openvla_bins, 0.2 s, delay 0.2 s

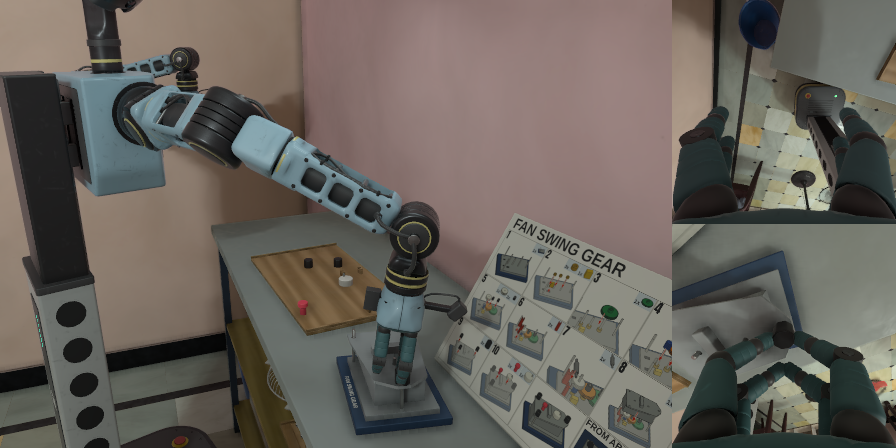R 80 215 821, -13 94 32, -13 31 -94, 15, tips 18 -16 130, 19 16 131, -19 5 126, -19 -4 127. L -426 -258 1629, 1 95 31, 57 25 -78, 112, tips 19 66 131, 19 -66 131, -19 -66 131, -19 66 131. Base. Camera 555, -1 -95 -31

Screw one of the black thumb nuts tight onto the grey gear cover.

128 128 128 128 135 131 0 128 128 128 128 128 128 128 128 128 128 128 128 128 128 128 128 128 128 255 128 128 128 128 128 128 128 128 128 128 128 128 128 128 128
